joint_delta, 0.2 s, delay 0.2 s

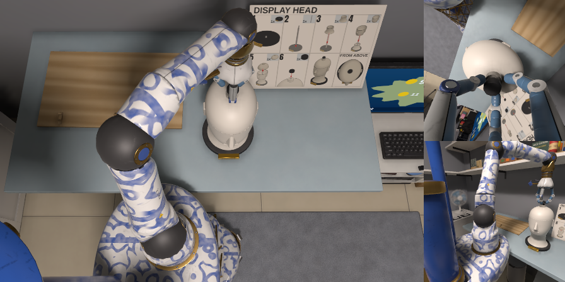R joints 150 -19 113 95 17 79 -38, 435 -166 327, -1 0 -100, 100 -2 -1, 37, tips 0 -26 146, 25 14 147, -19 15 146. Torso joints 572. Base. Camera -29 -116 1213, 33 0 -94, 1 -100 0

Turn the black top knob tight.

R499499496499502503016503t500500500i500500500m496500500
